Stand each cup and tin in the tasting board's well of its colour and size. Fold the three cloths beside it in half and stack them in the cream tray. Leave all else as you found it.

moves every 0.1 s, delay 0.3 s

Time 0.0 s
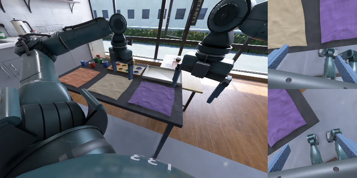C539 R551558311501600500573500432110e591514248 L484564353500600500574500432110e416529331 E543539

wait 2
B500503499
B500506499
B499508498
B499511498
B499513497
B500516496
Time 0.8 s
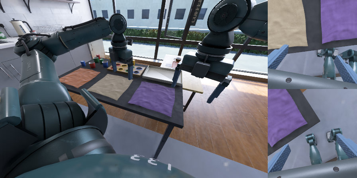C539 R551558311501600500573500432110e592514248 L484564353500600500574500432110e416529330 E543539

B499518495
B499520495
B499523495
B499525495
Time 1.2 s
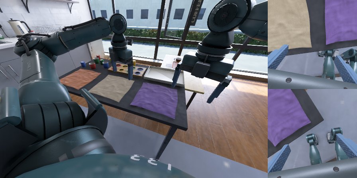C539 R551558311501600500573500432110e592514248 L484564353500600500574500432110e416529330 E543539

B499527494
B498529493
B498530493
B498532493
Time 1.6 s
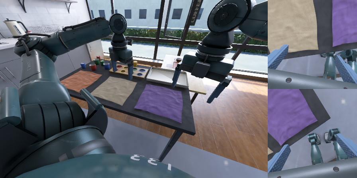C539 R551558311501600500573500432110e592514247 L484564353500600500574500432110e417529329 E543539

B499533492
B499535491
B498536491
B498537492
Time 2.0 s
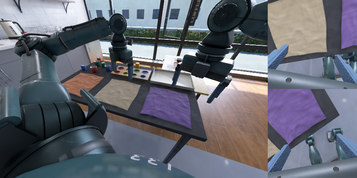C539 R551558311501600500573500432110e592514247 L484564353500600500574500432110e417529329 E543539

B498538492
B498538491
B498538491
B499539491
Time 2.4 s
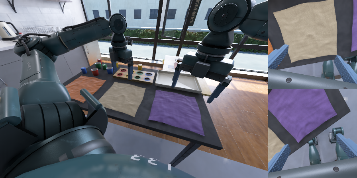C539 R551558311501600500573500432110e593514247 L484564354500600500574500432110e417529329 E543539

B499539491
B498539490
B498539491
B498538491
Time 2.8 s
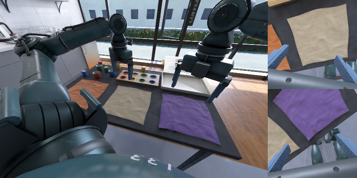C539 R551558311501600500573500432110e593514247 L484564353500600500574500432110e417529329 E543539

B498538491
B498537491
B499535492
B499534492
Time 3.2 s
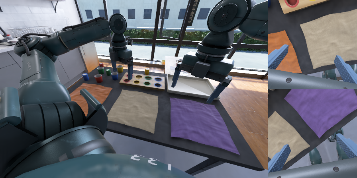C539 R551558311501600500573500432110e593514247 L484564353500600500574500432110e417529329 E543539

B498533492
B498532493
B498530493
B499529493
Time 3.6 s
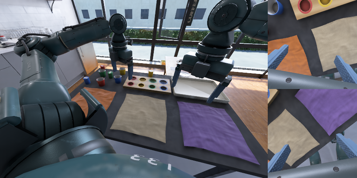C539 R551558311501600500573500432110e592514247 L484564353500600500574500432110e417529329 E543539

B499527494
B499524495
B499522495
B499520495
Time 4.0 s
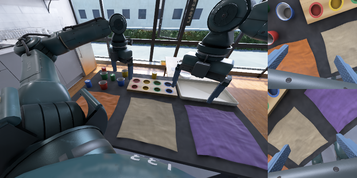C539 R551558311501600500573500432110e592514247 L484564353500600500574500432110e417529329 E543539

B499518495
B499515496
B499513497
B499510498
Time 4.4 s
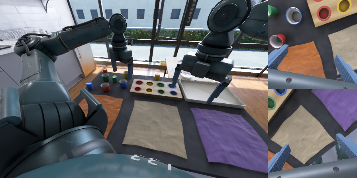C539 R551558311501600500573499432110e592514248 L484564353500600500574500432110e416529330 E543539

B500507498
B500505499
hold
hold
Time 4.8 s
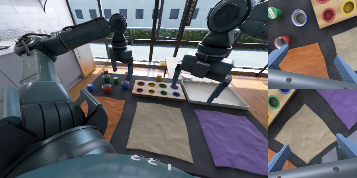C539 R551558311501600500573499432110e592514248 L484564353500600500574500432110e416529330 E543539

hold
hold
hold
R502500497 L500501501
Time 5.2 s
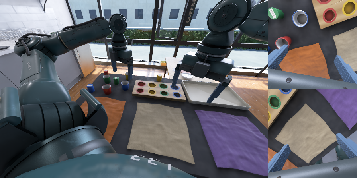C539 R551558311501600500573500432110e591514248 L484564353500600500574500432110e416529331 E543539

R505500493 L500503503501500499496
R510500486 L501506506
R515500480 L501509509502500498495
R521500472 L501512513503500497500
R524501466 L501514515504500497495
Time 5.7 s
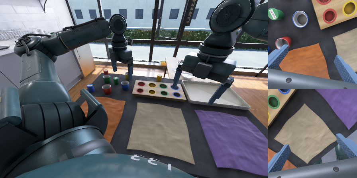C539 R552558309501600500573500432110e593514247 L484565354501600500574500432106e415529331 E543539

R526501464e527500465 L501515516504499497500e498512499
R527501464 L501516516504499497494e497513500
R526500464 L501516516504500497500
R526500464 L501515516504500496495
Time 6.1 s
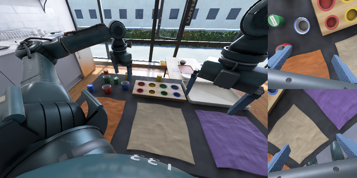C539 R560558297501600501573500432110e603515236 L485570359504600504574500432096e415532330 E543539

R526500464 L501515516504500496500
R526501464 L501515516504499497495
R526501463 L501516516504499497500
R525500465e509506459 L501515515504500497497
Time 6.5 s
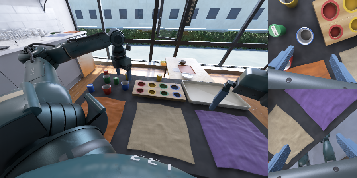C539 R572558281501600501573500432110e613516219 L485577367509599510574500433085e413537330 E543539

R521500471 L500513513503500497500
R517500477 L501509510502500498500
R511501485 L501506507502500499500
R507501491 L500504504
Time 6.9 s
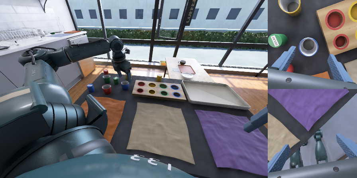C539 R584558265500600501573500432110e619520201 L485584374514598516575500434077e412539330 E543539

R503500496 L500502502
L500501501500500499500
L500500500
hold
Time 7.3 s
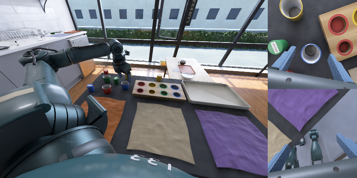C539 R589559258500600500573500432110e621522192 L486587377516597519575501434077e412539330 E543539

hold
hold
L500503500
L500506500
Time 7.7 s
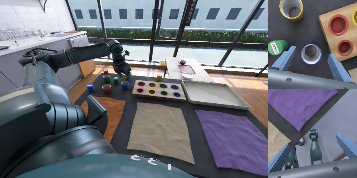C539 R589558258501600500573500432110e621522192 L486587377517597519575500434077e412540329 E543539

L500512500
L500517500500499500500
L500520499
L500519499
L500513500
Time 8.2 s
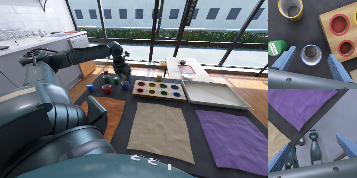C539 R589558258501600500573500432110e621522192 L486590377517597519575500434077e412540329 E543539

L500508500
L500504500
hold
hold
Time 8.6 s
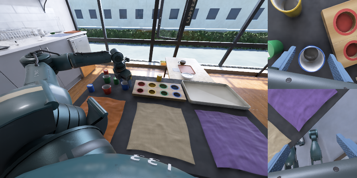C539 R589558258501600500573500432110e621522192 L486597377516597519575500434077e412541329 E543539

L500500500500500501497
hold
hold
L500500500500500500497
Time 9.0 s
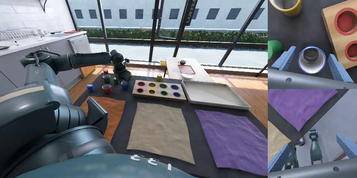C539 R589558258501600500573500432110e621522192 L486598377516597519575500434077e412541329 E543539

hold
L500500500500500500497
hold
L500500500500500500497
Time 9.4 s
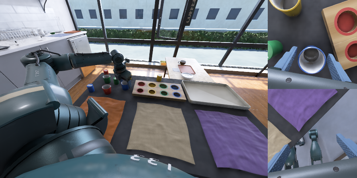C539 R589558258501600500573500432110e621522192 L486598377516597519575501434071e412541330 E543539

hold
L500500500500500500497
hold
L500500500500500500497
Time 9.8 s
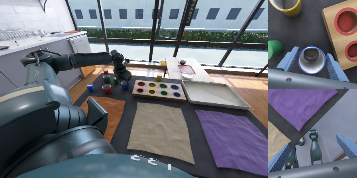C539 R589558258501600500573500432110e621522192 L486598377516597519575501434065e412541330 E543539

hold
L500500500500500500497
hold
L500500500499500499497
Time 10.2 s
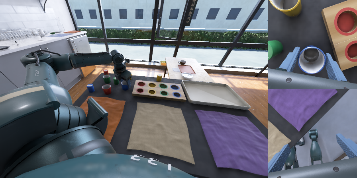C539 R589558258501600500573500432110e621522192 L486598377516597519575501434059e412541330 E543539

hold
L500500500500500500497
hold
hold
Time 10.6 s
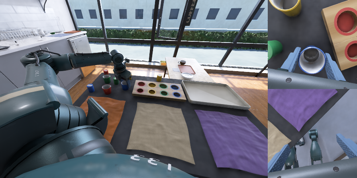C539 R589558258501600500573500432110e621522192 L486598377516597518575500434055e412541330 E543539

L500496500
L500491500
L500484500
L501477500
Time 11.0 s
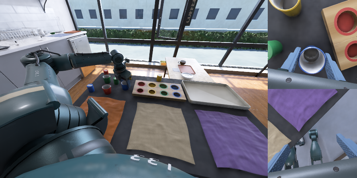C539 R589558258501600500573500432110e621522192 L486598377516597518575500434055e412541330 E543539

L507470500
L515468500
L526476500500501500500
L535486499
